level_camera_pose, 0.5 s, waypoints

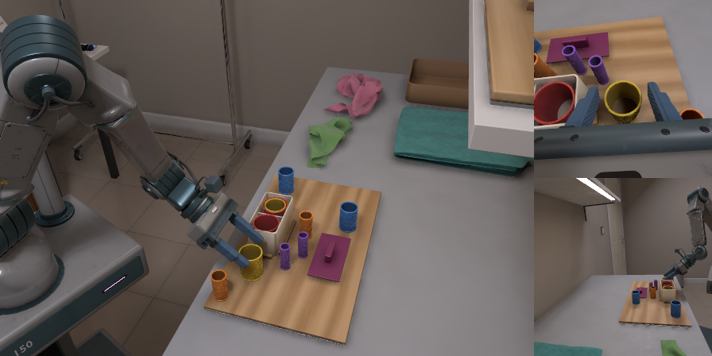R -60 683 695, 73 62 -28, -35 0 -94, 62. Camera 761, -2 59 81, 100 4 0
R485671424573562472465500406062

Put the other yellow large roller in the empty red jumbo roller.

R485668424573562472465500406042
